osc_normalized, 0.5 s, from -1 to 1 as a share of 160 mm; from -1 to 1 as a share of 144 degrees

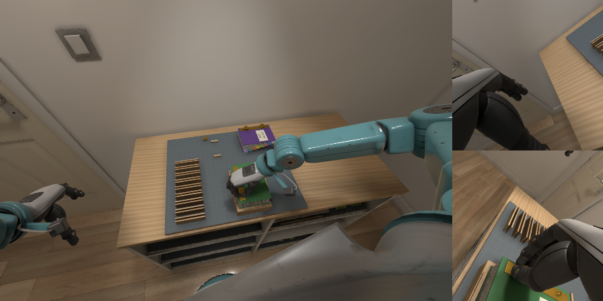R 348 -184 118, 0 0 -100, 41 91 0, 4, tips 22 40 123, 23 55 124, 7 62 126. L 400 237 236, 0 0 -100, -100 0 0, 96, tips 15 12 123, 21 -106 124, 4 -106 125. Base. Head -23 50. Camera 116 -30 665, 59 -25 -77, -39 -92 0

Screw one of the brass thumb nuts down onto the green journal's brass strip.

[-0.002, 0.005, -0.001, 0.002, 0.000, -0.174, 1.00, 0.002, -0.017, 0.008, 0.006, 0.012, 0.006, -0.003, 0.013, 0.008, 0.000, 0.000, 0.000, 0.000, 0.000, 0.000, -1.00, 0.000, 0.000, 0.000, 0.000, 0.000, 0.000, 0.000, 0.000, 0.000, 0.000, 0.000, 0.000, 0.000, 0.000]
